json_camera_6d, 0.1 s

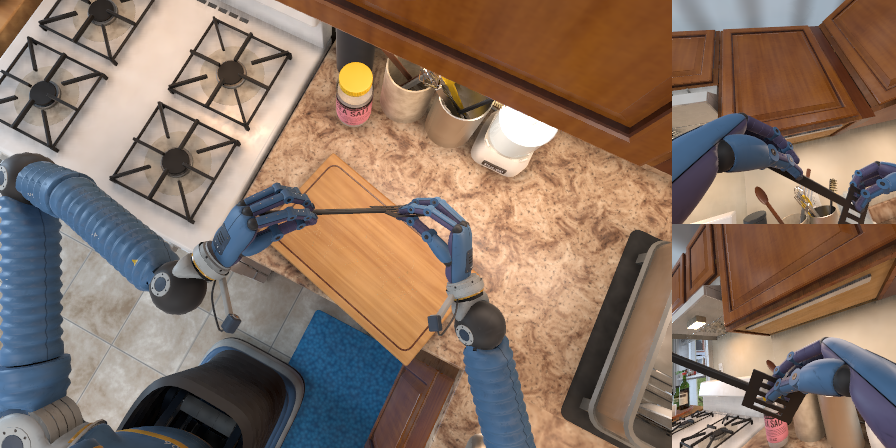R 127 -18 800, -74 -56 38, 39 -81 -44, 0, tips 14 33 144, 24 48 142, 5 48 142, -10 49 138. L -44 -10 701, 89 -27 37, -12 65 75, 3, tips 15 -33 144, 23 -48 140, 5 -53 142, -10 -56 136. Camera 1049, -1 -20 -98
{"right": {"position": [0.127, -0.018, 0.800], "rotation": [-0.548, 0.175, -0.818, 0.391, -0.810, -0.436], "gripper": 0.000, "thumb": [0.014, 0.033, 0.144], "index": [0.024, 0.048, 0.142], "middle": [0.005, 0.048, 0.142], "ring": [-0.010, 0.049, 0.138]}, "left": {"position": [-0.044, -0.010, 0.701], "rotation": [0.445, 0.709, -0.548, -0.118, 0.653, 0.749], "gripper": 0.003, "thumb": [0.015, -0.033, 0.144], "index": [0.023, -0.048, 0.140], "middle": [0.005, -0.053, 0.142], "ring": [-0.010, -0.056, 0.136]}}

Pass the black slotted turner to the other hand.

{"right": {"position": [0.127, -0.018, 0.800], "rotation": [-0.547, 0.174, -0.819, 0.393, -0.810, -0.435], "gripper": 0.000, "thumb": [0.017, 0.058, 0.141], "index": [0.020, 0.035, 0.136], "middle": [0.005, 0.041, 0.139], "ring": [-0.010, 0.044, 0.136]}, "left": {"position": [-0.047, -0.010, 0.700], "rotation": [0.445, 0.709, -0.548, -0.118, 0.652, 0.749], "gripper": 0.021, "thumb": [0.015, -0.022, 0.145], "index": [0.023, -0.060, 0.142], "middle": [0.005, -0.063, 0.142], "ring": [-0.010, -0.066, 0.137]}}
